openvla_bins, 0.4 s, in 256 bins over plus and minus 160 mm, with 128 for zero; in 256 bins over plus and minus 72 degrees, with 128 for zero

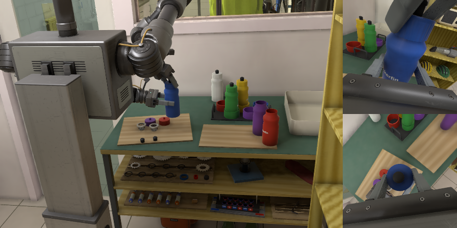R -3 -142 1660, 44 59 67, 68 26 -68, 56. L 4 -65 1695, 99 13 -2, -7 43 -90, 67. Base. Camera 830, -7 -91 -41

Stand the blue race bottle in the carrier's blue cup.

128 128 128 128 128 128 108 128 128 128 128 128 128 142 128 128 130
